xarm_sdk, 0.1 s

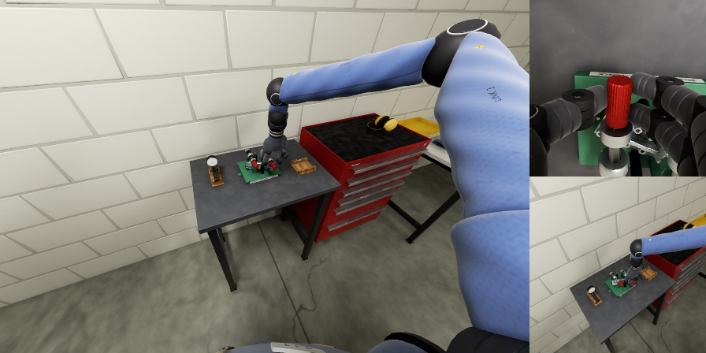R 826 -114 1002, 10 3 -99, -29 96 0, 15, tips 0 -19 176, 15 19 177, -15 19 178. Camera 142 -12 1540, 74 -6 -66, -9 -100 0
arm.set_servo_cartesian([825.9, -113.8, 1001.8, -179.8, 6.1, -163.2])
arm.set_gripper_position(83)
arm.move_thumb(0.0, -18.7, 176.2)
arm.move_index(15.2, 18.6, 177.4)
arm.move_middle(-15.2, 19.0, 178.2)

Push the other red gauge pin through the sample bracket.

arm.set_servo_cartesian([832.7, -112.0, 1003.4, -179.8, 6.5, -163.2])
arm.set_gripper_position(0)
arm.move_thumb(0.0, 4.5, 166.1)
arm.move_index(15.2, -0.2, 169.6)
arm.move_middle(-15.2, -1.7, 170.1)
